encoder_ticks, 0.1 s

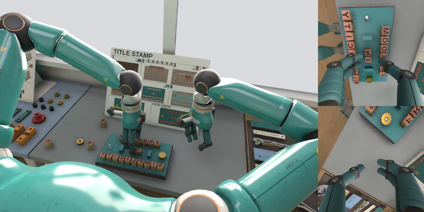R joints 112 79 -65 122 -77 95 -151, 432 -203 905, 0 -1 -100, 75 66 -1, 30, tips 0 -24 146, 12 23 147, -12 22 147. L joints 154 45 -110 115 -61 61 84, 400 6 888, 1 -1 -100, 100 -4 1, 37, tips 0 27 145, 12 -26 147, -12 -28 147. Torso joints 356. Base. Camera -78 -196 1451, 76 19 -63, 25 -97 1
3317,2945,1313,3442,1177,3124,333,30,0,-24,146,12,23,147,-12,22,147,3795,2559,802,3356,1350,2743,3004,37,0,27,145,12,-26,147,-12,-28,147,356,0,0,2048

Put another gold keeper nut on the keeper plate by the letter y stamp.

3341,2850,1309,3465,1171,3127,350,30,0,-24,146,12,23,147,-12,23,147,3774,2674,791,3427,1307,2767,3043,37,0,27,145,12,-26,147,-12,-27,147,356,0,0,2048
